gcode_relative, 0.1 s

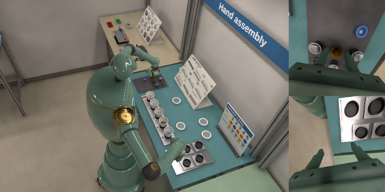R 330 -357 154, -1 0 -100, 96 30 -1, 85. L 389 550 42, 0 0 -100, -14 99 0, 49. Base. Camera -2 -1026 1547, 13 67 -73, 99 -17 2

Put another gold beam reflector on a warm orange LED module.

T2 G91 G1 X0.0 Y0.0 Z0.0 A0.0 B0.0 C0.0 S30.2
